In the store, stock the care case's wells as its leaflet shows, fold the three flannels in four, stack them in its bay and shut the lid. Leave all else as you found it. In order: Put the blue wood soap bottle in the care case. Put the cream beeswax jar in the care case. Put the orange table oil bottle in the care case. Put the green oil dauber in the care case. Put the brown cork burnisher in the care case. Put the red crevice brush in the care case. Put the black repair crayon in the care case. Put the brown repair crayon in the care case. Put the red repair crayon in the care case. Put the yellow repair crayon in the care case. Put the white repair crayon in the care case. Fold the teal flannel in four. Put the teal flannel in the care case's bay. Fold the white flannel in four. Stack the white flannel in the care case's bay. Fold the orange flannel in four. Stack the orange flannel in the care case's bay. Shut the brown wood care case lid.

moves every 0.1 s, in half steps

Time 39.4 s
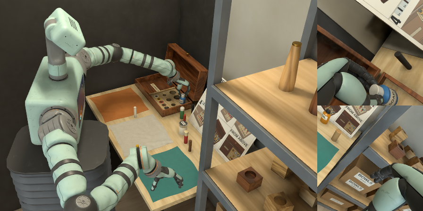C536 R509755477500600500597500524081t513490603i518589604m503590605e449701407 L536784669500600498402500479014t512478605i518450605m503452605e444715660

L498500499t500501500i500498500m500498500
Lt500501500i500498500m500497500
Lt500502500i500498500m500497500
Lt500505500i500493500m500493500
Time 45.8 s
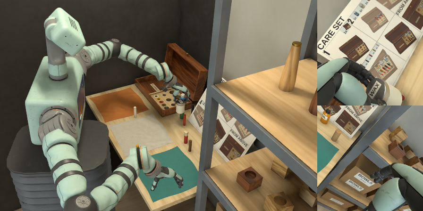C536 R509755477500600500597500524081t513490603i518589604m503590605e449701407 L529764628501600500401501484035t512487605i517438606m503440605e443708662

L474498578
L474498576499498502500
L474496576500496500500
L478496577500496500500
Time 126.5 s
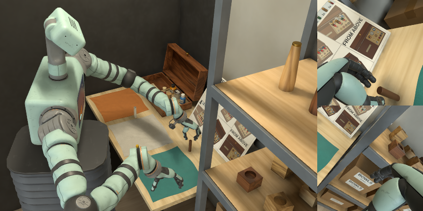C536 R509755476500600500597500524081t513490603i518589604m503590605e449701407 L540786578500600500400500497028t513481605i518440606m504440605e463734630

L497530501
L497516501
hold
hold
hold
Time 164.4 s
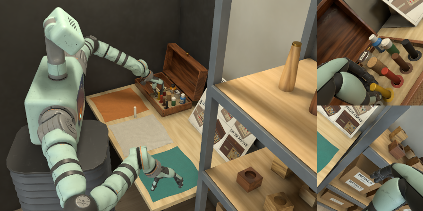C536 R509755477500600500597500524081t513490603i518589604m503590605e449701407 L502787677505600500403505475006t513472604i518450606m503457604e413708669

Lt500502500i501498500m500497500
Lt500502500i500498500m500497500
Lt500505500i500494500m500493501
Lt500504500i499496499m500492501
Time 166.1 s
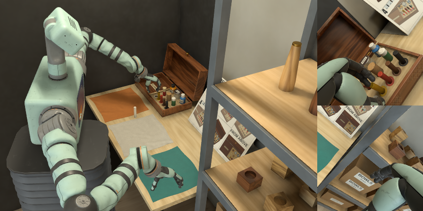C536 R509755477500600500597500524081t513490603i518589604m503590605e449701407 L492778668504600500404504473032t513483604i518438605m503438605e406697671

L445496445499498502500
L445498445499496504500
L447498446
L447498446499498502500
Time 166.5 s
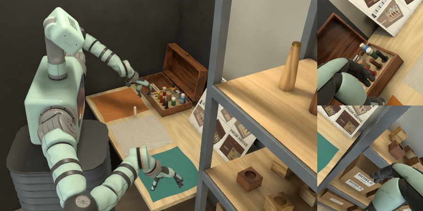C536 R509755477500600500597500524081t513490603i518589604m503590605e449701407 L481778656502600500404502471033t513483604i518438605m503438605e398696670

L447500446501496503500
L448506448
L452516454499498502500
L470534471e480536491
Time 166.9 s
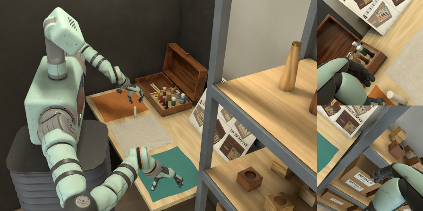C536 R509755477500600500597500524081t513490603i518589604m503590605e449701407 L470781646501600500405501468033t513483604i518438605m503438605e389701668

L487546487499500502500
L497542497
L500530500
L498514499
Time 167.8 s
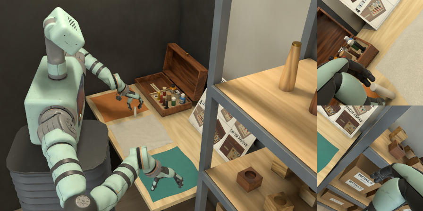C536 R509755477500600500597500524081t513490603i518589604m503590605e449701407 L470790645500600500405500468033t513483604i518438605m503438605e388710666

hold
Li500504500m500505500
Lt500496500i500504500m500505500
Lt500496500i500504500m500505500
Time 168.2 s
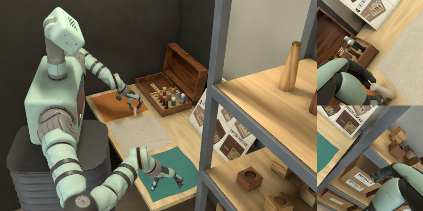C536 R509755477500600500597500524081t513490603i518589604m503590605e449701407 L470790645500600500405500468021t513478604i518443605m503444605e388710666

Lt500496500i500504500m500505500
Lt500496500i500504500m500505500
Lt500496500i500504500m500505500
Lt500496500i500504500m500505500
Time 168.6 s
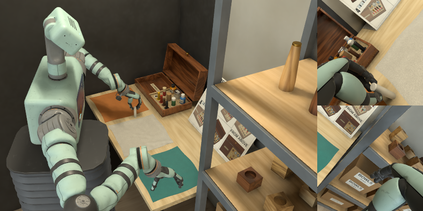C536 R509755477500600500597500524081t513490603i518589604m503590605e449701407 L470790645500600500405500468011t513473604i518448605m503450605e388710666

Lt500496500i500504500m500505500
Lt500496500i500505500m500505500
Lt500501500i499500500m500505500
Lt500497499i499502499m500501499
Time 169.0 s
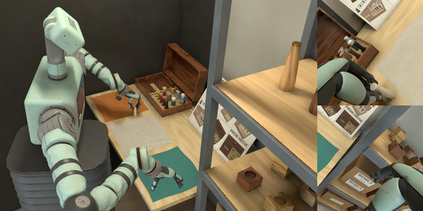C536 R509755477500600500597500524081t513490603i518589604m503590605e449701407 L470790645500600500405500468007t513473605i518449606m503456606e388710666

Lt501492497i499505498m500501498
Lt501487496i500508497m500501498
Li500508497
Li500509497
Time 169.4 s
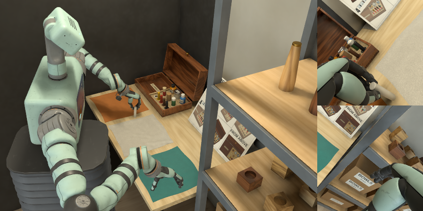C536 R509755477500600500597500524081t513490603i518589604m503590605e449701407 L470790645500600500405500468003t511469604i518449605m503457604e388710666

Lt502490497m500501500
Li499510497
Lt503491497
Lt503493498i499509497
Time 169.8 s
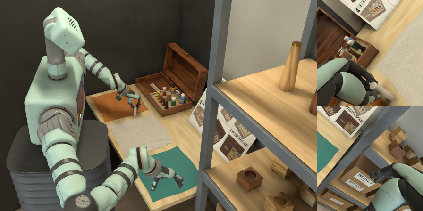C536 R509755477500600500597500524081t513490603i518589604m503590605e449701407 L470790645500600500405500468003t511469604i518449606m503458604e388710666

L498486499t503498499i499506498m500498501
L498468499
L499450502t503497499i499505498
L497438501t502495499
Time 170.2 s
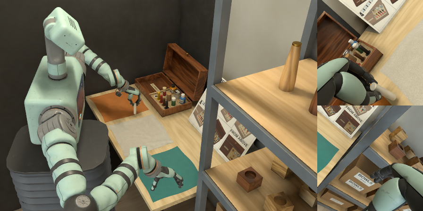C536 R509755477500600500597500524081t513490603i518589604m503590605e449701407 L470782646500600500405500468006t512471604i517450605m503456604e388704667

L504438512t502494499
L516452533t502492498i500505498
L527470551i500506499m500501500
L533486564499500497500
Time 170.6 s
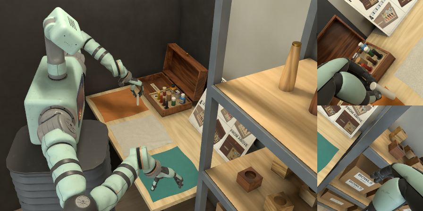C536 R509755477500600500597500524081t513490603i518589604m503590605e449701407 L474773654500600499405500469005t513470604i518449606m503456605e392691669

L536494569i500507498e534468505
L536498569t501492498i500508497m500501499
L536498567501502498500t501491497i499509497
L537496565t502490497i499509497m500501499
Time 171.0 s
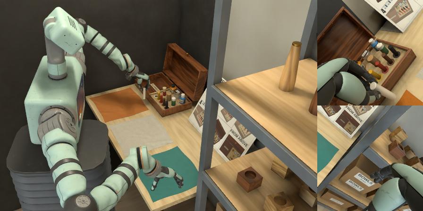C536 R509755477500600500597500524081t513490603i518589604m503590605e449701407 L483774669501600498405501470004t512470604i518449606m503457604e401685670

L542496563499500496500t502489497
L548496558499500496500i500510497m500501500
L550498551501502498500
L550500540501502498500i499511496
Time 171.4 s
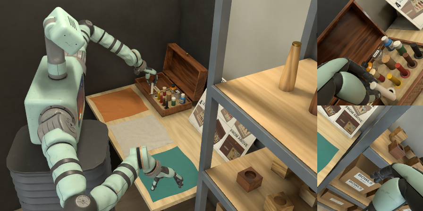C536 R509755477500600500597500524081t513490603i518589604m503590605e449701407 L493774682503600498405503470003t512469604i518449606m503458604e409688671

L537506527499502496500
L519516513
L508518503
Lt502492497i500509497
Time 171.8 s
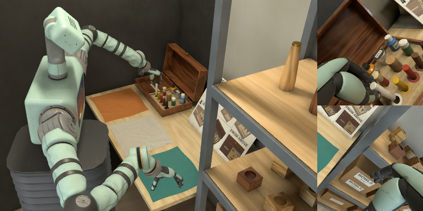C536 R509755477500600500597500524081t513490603i518589604m503590605e449701407 L498778684505600497404504471003t512469604i517449606m503458604e412695671

L498498499t502495499i500507498m500498501
Lt502497499i500506498
Lt502496499
hold
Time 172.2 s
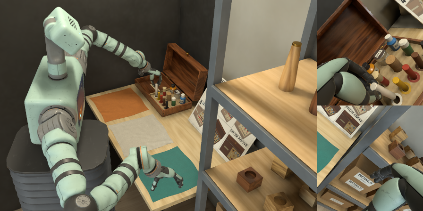C536 R509755477500600500597500524081t513490603i518589604m503590605e449701407 L498778685505600497404504471005t512471605i518450605m503457604e412695671

hold
L498498499
L498502499501500503500
L498506499
L496506501499500502500
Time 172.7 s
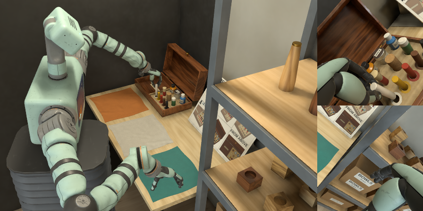C536 R509755477500600500597500524081t513490603i518589604m503590605e449701407 L498779685504600498404503471005t512471605i518450605m503457604e413696671

L496504501499500502500
L498504499
L498504499
L498502499
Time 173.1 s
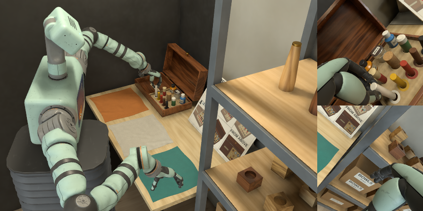C536 R509755477500600500597500524081t513490603i518589604m503590605e449701407 L498781685503600497404502471005t512471605i518450605m503457604e413697671

L499502497
L499502497
L498502499
L498502499
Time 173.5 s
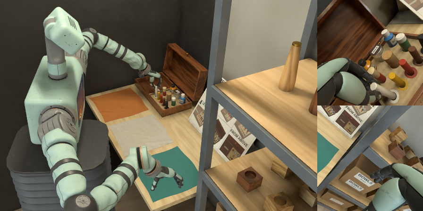C536 R509755477500600500597500524081t513490603i518589604m503590605e449701407 L498782685503600497404502471005t512471605i518450605m503457604e413698670

L498502499
L498504499
L499506497
L499506497
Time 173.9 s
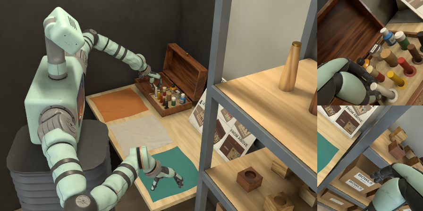C536 R509755477500600500597500524081t513490603i518589604m503590605e449701407 L498783685503600497404502471005t512471605i518450605m503457604e413700670

L498506499
L496508499
L498506499
L498504499
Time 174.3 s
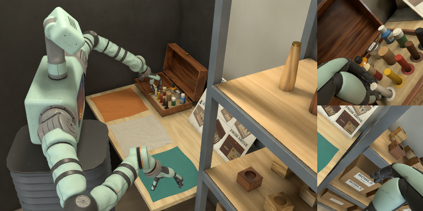C536 R509755477500600500597500524081t513490603i518589604m503590605e449701407 L497786685503600497404502471005t512471605i518450605m503457604e413702670

L499502497
L499500497
L498500499
L498502499
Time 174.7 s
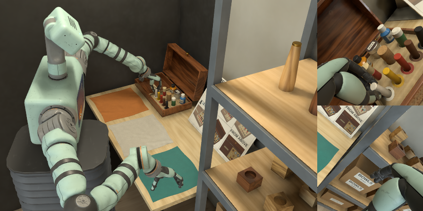C536 R509755477500600500597500524081t513490603i518589604m503590605e449701407 L497787685503600497404502471005t512471605i518450605m503457604e413703670

L498502499
L498500499
L498500499t501494498
L498496499t501492498i500506498
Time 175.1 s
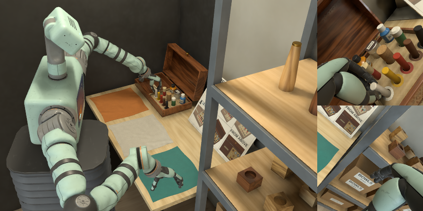C536 R509755477500600500597500524081t513490603i518589604m503590605e449701407 L498787685503600497404502471005t513471605i518450605m503457604e414703670

Lm500501500
Li500507498
hold
hold
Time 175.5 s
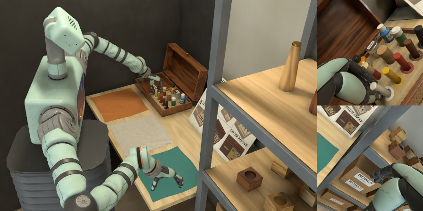C536 R509755477500600500597500524081t513490603i518589604m503590605e449701407 L498787685503600497404502471004t512470605i518449606m503457604e414703670

hold
L498498499t501496499i499505499
Lt500499500i500501500
Lt500501500i500499500m500499500
Lt500502500i500499500m500498500
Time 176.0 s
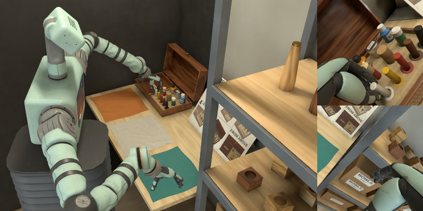C536 R509755477500600500597500524081t513490603i518589604m503590605e449701407 L497787685503600497404502471006t512471605i518448606m503457604e414703670

Lt500502500i500498500m500497500
Lt500503500i500497500m500496500
Lt501505500i500495500m500491501
Lt501504500i500497500m500491501
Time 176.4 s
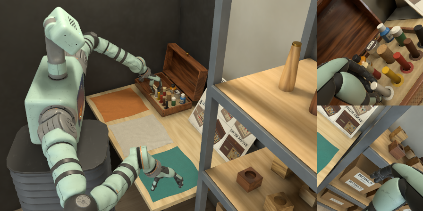C536 R509755477500600500597500524081t513490603i518589604m503590605e449701407 L497787685503600497404502471014t512475605i518444606m503451605e414703670

Lt501502500i499500500
Li499501499
hold
Lm500499500
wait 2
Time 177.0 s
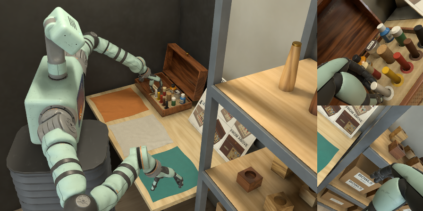C536 R509755477500600500597500524081t513490603i518589604m503590605e449701407 L497787685503600497404502471018t512476605i517445605m503445605e414703670

R498502512500502500500t500504501i500497501m500496500 L499478497t500503500i500497500m500496500
R498508525500506500500t500509501i500491501m500490500 L499458496t500507500i500493500m500493500
R499514535500510500500t500511501i500489501m500488500 L499450483i500494500
R498516542500510500500t500513500i500488500m500488500 L501450466
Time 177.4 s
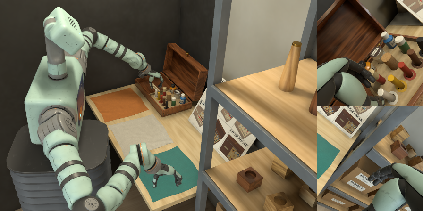C536 R509758483500600500598500518068t513499605i518579606m503580605e454707410 L498779683503600498404502471030t512482605i518439605m503439605e413697671

R498518548501512498500t500511500i500489500m500488500 L504468444501502503500
R498518550501512498500t500512500i500489500m500488500 L506488426
R497518552500512500500t500513500i500489500m500488500 L508498420
R497520552500512500500t500506500i500498500m500499500 L508498420500502500500
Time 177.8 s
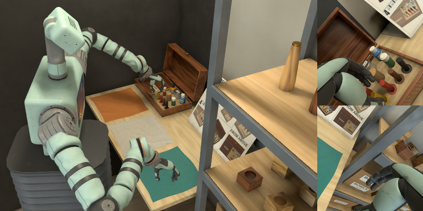C536 R509762494500600500600500509040t513513605i518566606m503566605e462718419 L500777667502600499404501472031t512483605i518439605m503438605e412698671

R497520552500512500500t501519497i500489499m500495499 L507498418502502501500
R498520550500512500500t500501500i500496500m500496500 L507498418502502501500
R504518550500512500500t500507499i500493499m500495499 L508498420
R509520547500510500500t499495501i500501500m500498500 L508498420499502502500
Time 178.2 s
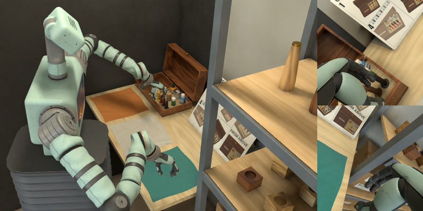C536 R510767506500600499600500500028t513520604i518560605m504562605e469728432 L502777649501600500404501473031t512483605i518439605m503438605e413706669

R514522545503508499500 L511500419499502502500
R522522541503508499500 L511502419
R529522538500506500500t500498500 L513502420502502501500
R536520531 L516504421
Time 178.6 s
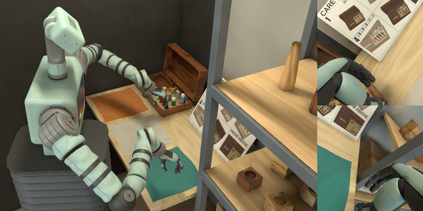C536 R516773515499600500600501495032t512517604i518562605m504562605e473734443 L505778632500600501403500474031t512483605i518439605m503438605e419717666

R540518526501502498500 L518506422
R543518523e521494530 L520508422
R545518524 L520508422
R545518522 L522510423
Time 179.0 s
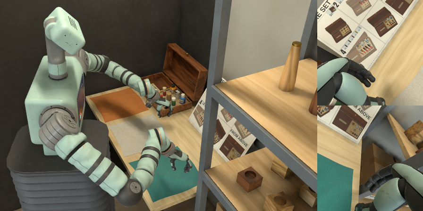C536 R526778521500600500600500494032t512517604i518562605m504562605e477733451 L510781615500600501403500474031t512483605i518439605m503438605e428730658

R544518521 L522510423
R544518521 L520508422
R545518522 L519510424e546534450
R545518522 L521510425
